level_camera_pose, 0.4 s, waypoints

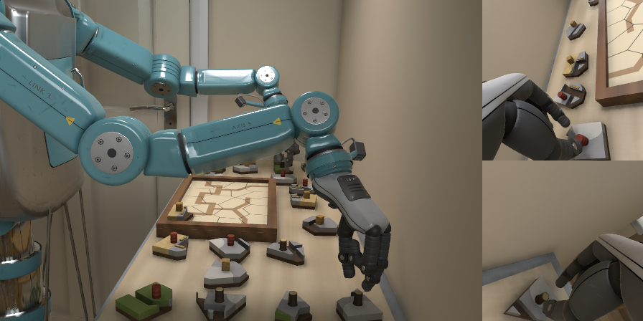R 165 306 603, 0 100 -1, 43 -1 -90, 11, tips 16 28 124, 15 65 125, 6 43 75. L 117 305 1237, 0 100 -1, -54 1 84, 11, tips 15 -29 125, 15 -65 126, 7 -44 74. Base. Camera 377, 0 24 97, 100 -2 0
R541577401500600499543499410011t500500500i500500500m500500500 L529576559500600499446501584011t500500500i500500500m500500500 B500500500

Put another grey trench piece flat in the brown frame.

Rt500501500 L529581559500600500445500584001t500494500i500507500
